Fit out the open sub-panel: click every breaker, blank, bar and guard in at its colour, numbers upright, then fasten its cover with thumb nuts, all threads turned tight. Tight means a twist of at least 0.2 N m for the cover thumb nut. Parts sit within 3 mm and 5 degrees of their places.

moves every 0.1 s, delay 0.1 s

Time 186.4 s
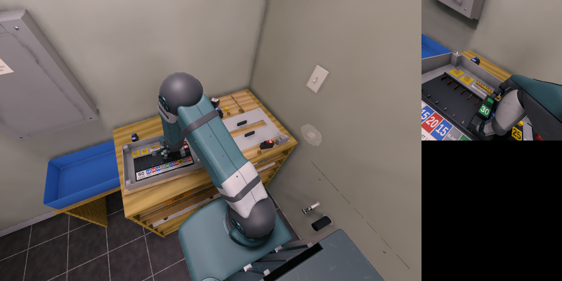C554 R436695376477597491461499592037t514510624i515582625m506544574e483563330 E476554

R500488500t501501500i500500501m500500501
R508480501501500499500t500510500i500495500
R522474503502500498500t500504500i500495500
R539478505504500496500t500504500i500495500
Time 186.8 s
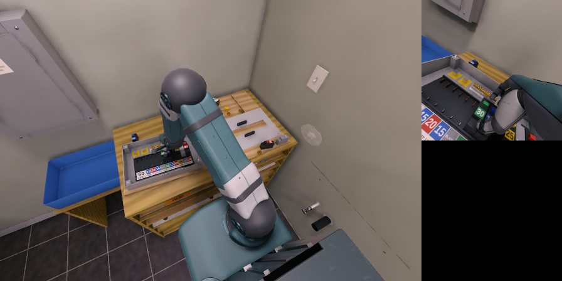C554 R438689376478597492461499592030t515516625i515578626m506544574e486559328 E476554

R554488506506501494500t500503500i500495500
R563498508507501493500t500504500
R565502509507502492500t500503499i500496499m500500499
R566504509506502492500t500502500i500499500
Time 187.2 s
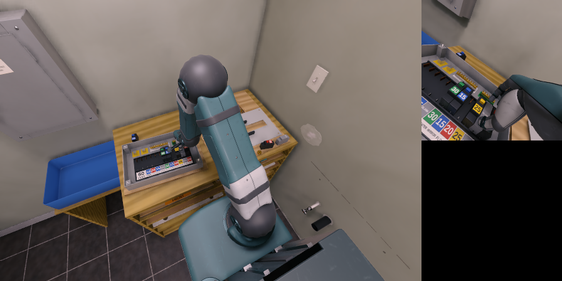C554 R457684378484599500462494592024t515519625i515573625m506544575e496552328 E476554

R566504509506503491500t500503500i500496500
R567504509506504491500t500499500i500501500
R567504510505504490500t499500500m500500501
R568505510504505489500t500499500
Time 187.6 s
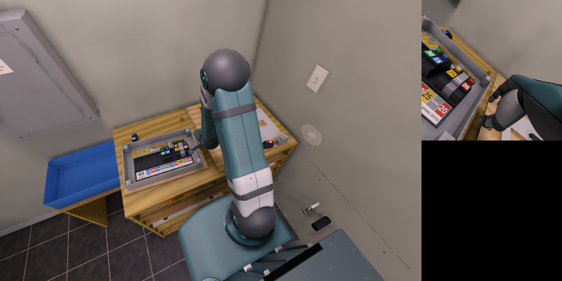C554 R488686383498599510466490593021t515521624i516571625m507544574e508551332 E476554

R568505509504505489500
R568505509504505489500
R568504510503505489500
R568504510502505489500
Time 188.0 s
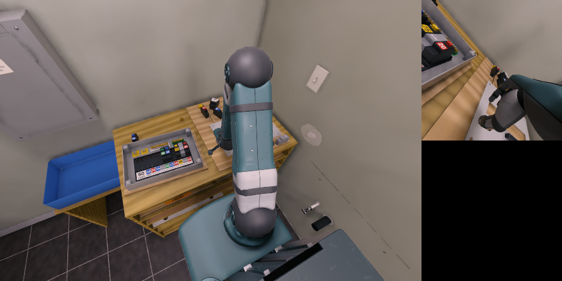C554 R516688387514598515471489595022t515521624i515572625m507544575e520552336 E476554

R568505510502505488500
R568505510501505488500
R568505510500505488500
R568505509500504488500
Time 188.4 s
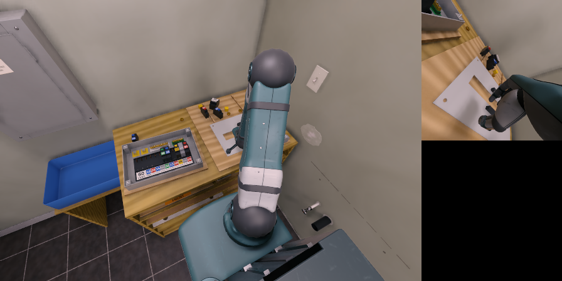C554 R543690391530594516476492597022t515521624i515572625m507544575e534554338 E476554

R568505509499503488500
R566504510499503489500
R561504509498502489500
R550504507498501491500
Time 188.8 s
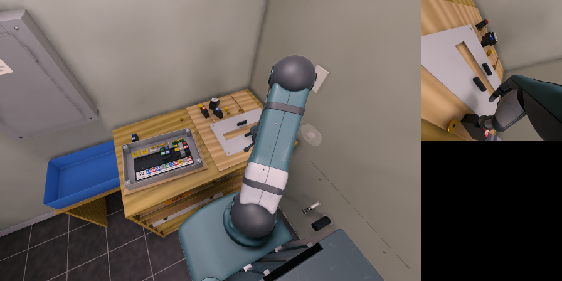C554 R570691395546588513479497598022t515521624i515572625m507544575e547558339 E476554

R535503504499501494500
R520501502500501497500
hold
R503500500500500499500
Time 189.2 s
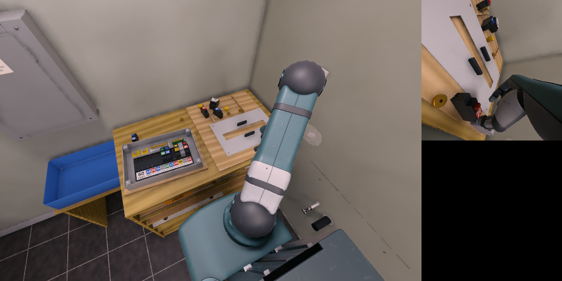C554 R583692397552585511480500598022t515521624i515572625m507544575e554561339 E476554

R501500500
hold
R500502500
R501507500
R502513500
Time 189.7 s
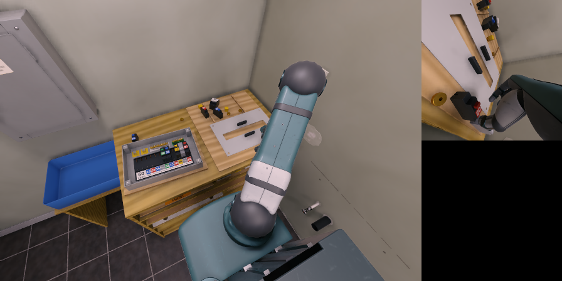C554 R584692396553584511480500598022t515521624i515572625m507544575e554562340 E476554

R501519500
R500519500
R500515500
R500509500
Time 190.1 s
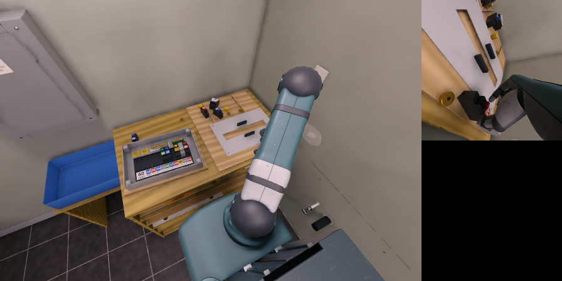C554 R584699396553584510480500598022t515521624i515572625m507544575e556567343 E476554

hold
R500501500500501501500
Rt500505500i500497500
R500500500500500500500
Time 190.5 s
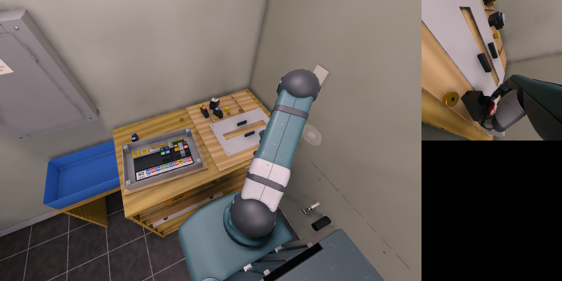C554 R584702397553584510481500598022t515521624i515572625m507544575e557569345 E476554

Rt500505500i500497500
Rt500504500i500497500
Rt500504500i500497500
Rt500504500i500497500
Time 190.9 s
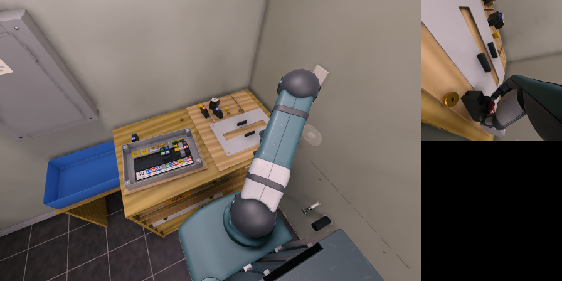C554 R584702397552584510481500598015t515526624i516569625m507544575e557569345 E476554

Rt500504500i500497500
Rt500499500i500497500
Ri500496500
Rt500503499i500499499m500500499
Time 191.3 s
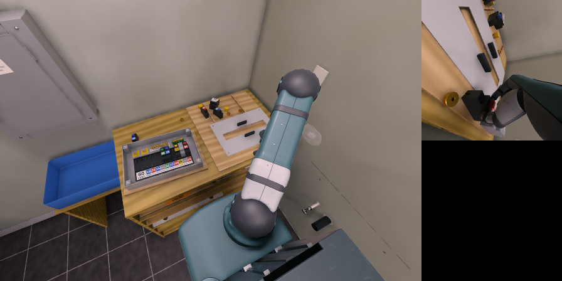C554 R584702397552584510481500598011t515529625i516566625m507544575e557569345 E476554

Rt500508498i500496499m500500497
Rt500510498i500495499
Rt500508499m500500497
Ri501493498m500500497
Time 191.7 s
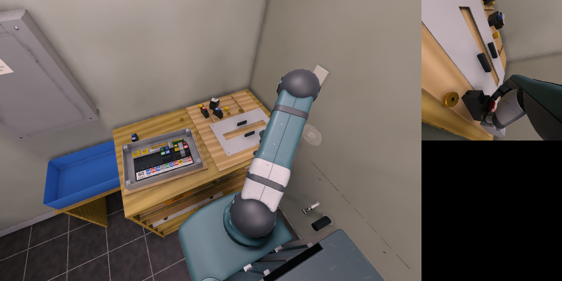C554 R584702397552584510481500598010t515530624i515565625m507544572e557569345 E476554

Ri501492498m500500497
Rm500500497
Rt501507498i501493498m500500497
R500498500
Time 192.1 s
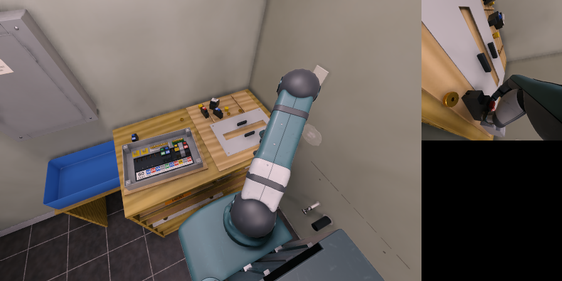C554 R584702397552584510481500598010t515530625i515565625m507544569e557569345 E476554

R500493500t501508498m500500497
R500487500
R500482500m500500497
R500481500
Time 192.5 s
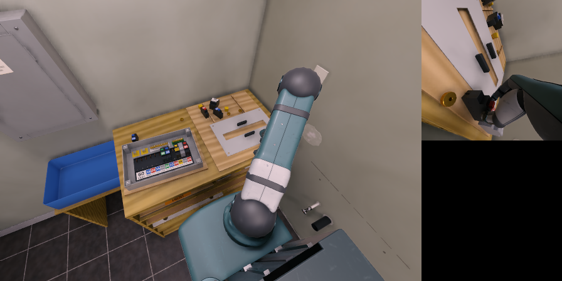C554 R584699396552585510481500598010t515530625i515565625m507544566e556567343 E476554

R500488500
Rm500501498
R500499500
hold
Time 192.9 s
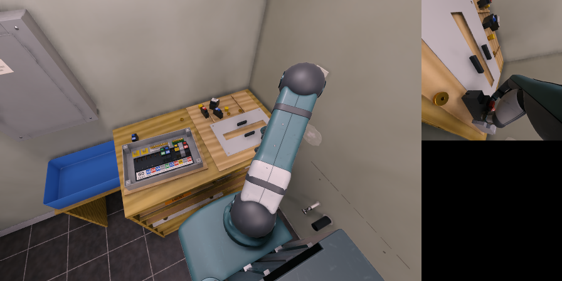C554 R584694397552584510481500598010t515530625i515565625m507544564e555563341 E476554

R499499500
R493495503500498500500
R485491507500496500500
R470491513500493500500
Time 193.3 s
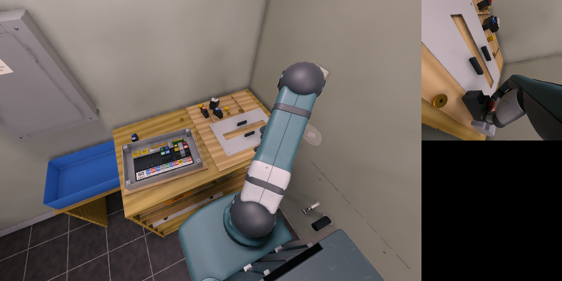C554 R582693397552584511479500598010t515530625i515565625m507545562e554562340 E476554

R455493518500489500500
R444496523500487500500
R440499525500486500500
R438500526500486500500
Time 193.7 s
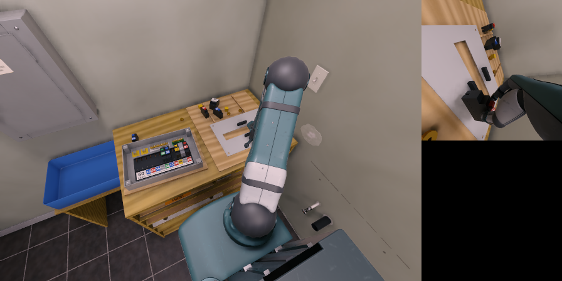C554 R566690404551584518466500594010t515530625i515565625m507545562e545560342 E476554

R437500526500486501500
R436500527500487501500
R436500526500487501500
R436500526500487500500
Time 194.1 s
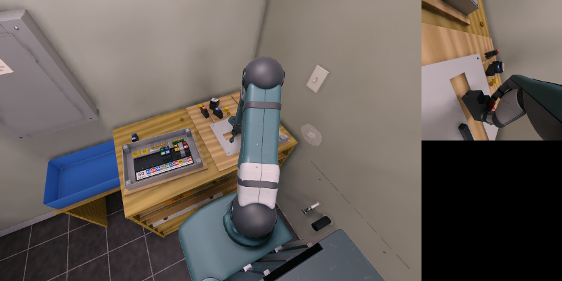C554 R538691417545585528446500584010t515530625i515565625m507545562e532562346 E476554

R436500526500487500500
R436500526501488500500
R436500526501489501500
R437501526500490501500
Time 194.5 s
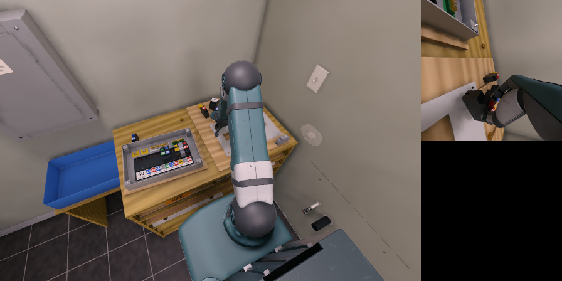C554 R512691428540584536432500573010t515530625i515565625m507545562e520566348 E476554

R439503525500490500500
R445508522500491500500
R455514518501493501500
R472519510
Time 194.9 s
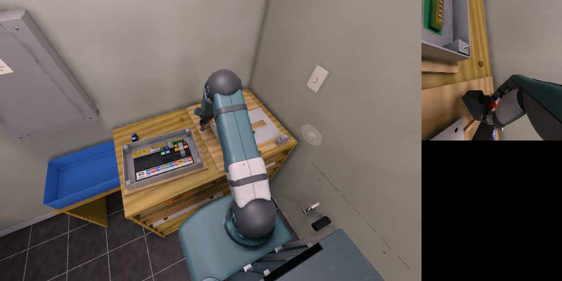C554 R490692438535585540423501564010t515530625i515565625m507545562e509574351 E476554

R489519503
R498516500
R500511499500500500500t499507498
R500507499
